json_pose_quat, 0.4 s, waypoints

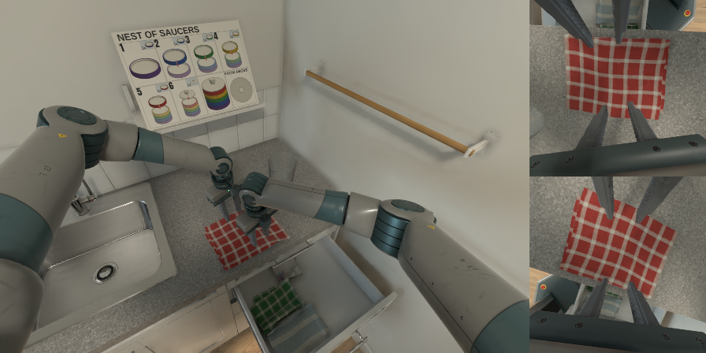R 587 111 973, 10 -2 -100, 79 -61 9, 44. L 670 230 974, 6 -7 -100, -79 60 -9, 44. Base. Head 10 42. Camera 140 17 1669, 73 13 -67, 17 -99 0
{"right": {"position": [0.587, 0.111, 0.973], "rotation": [0.030, 0.897, 0.440, 0.039], "gripper": 0.044}, "left": {"position": [0.670, 0.230, 0.974], "rotation": [0.011, -0.443, 0.895, -0.042], "gripper": 0.044}, "base": [0.000, 0.000, 0.000], "head": [0.173, 0.734]}

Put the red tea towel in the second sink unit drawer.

{"right": {"position": [0.585, 0.130, 0.962], "rotation": [-0.007, 0.938, 0.345, 0.023], "gripper": 0.047}, "left": {"position": [0.686, 0.219, 0.962], "rotation": [-0.020, -0.346, 0.938, -0.011], "gripper": 0.047}, "head": [0.171, 0.734]}
